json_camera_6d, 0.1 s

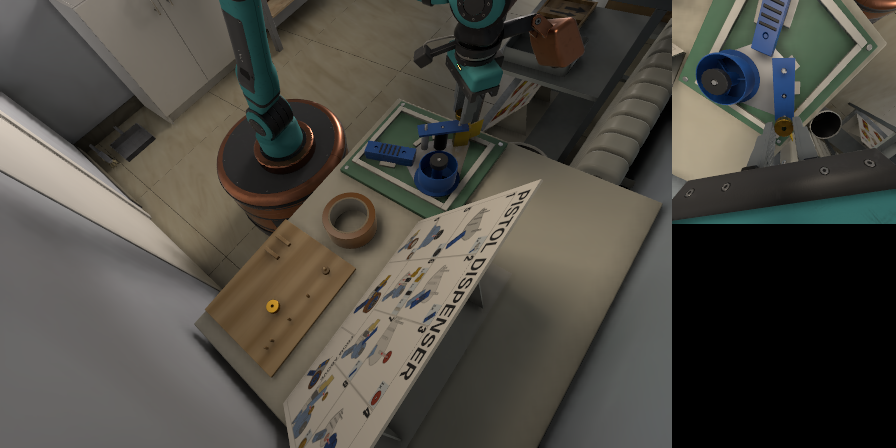R 250 -222 631, 18 46 87, -21 -84 49, 25. Camera 605, -19 -46 -87
{"arm": {"position": [0.250, -0.222, 0.631], "rotation": [-0.960, 0.274, 0.056, -0.212, -0.843, 0.494], "gripper": 0.025}}

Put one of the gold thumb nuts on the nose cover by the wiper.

{"arm": {"position": [0.250, -0.219, 0.637], "rotation": [-0.960, 0.273, 0.055, -0.211, -0.843, 0.494], "gripper": 0.000}}
